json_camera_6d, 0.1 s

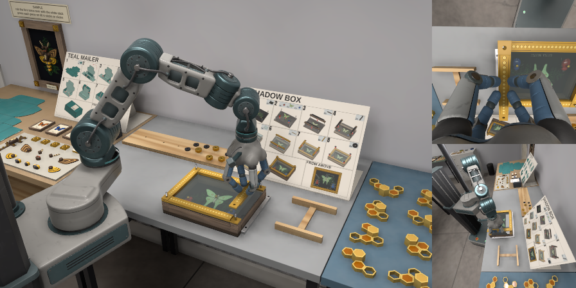R 89 122 1281, 4 87 49, -29 -46 84, 25, tips 0 -22 155, 23 0 155, 0 22 155, -22 0 155. Base. Camera 846, -4 -87 -48
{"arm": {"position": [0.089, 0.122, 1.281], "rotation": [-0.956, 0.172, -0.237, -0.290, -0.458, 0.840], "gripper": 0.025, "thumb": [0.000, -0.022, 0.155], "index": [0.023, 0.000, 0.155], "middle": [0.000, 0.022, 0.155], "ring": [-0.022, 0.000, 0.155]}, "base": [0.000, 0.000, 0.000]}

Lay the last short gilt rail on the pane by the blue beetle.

{"arm": {"position": [0.091, 0.136, 1.284], "rotation": [-0.961, 0.165, -0.222, -0.273, -0.454, 0.848], "gripper": 0.010, "thumb": [0.000, -0.013, 0.150], "index": [0.007, 0.000, 0.147], "middle": [0.000, 0.004, 0.146], "ring": [-0.006, 0.000, 0.146]}, "base": [0.000, 0.000, 0.000]}
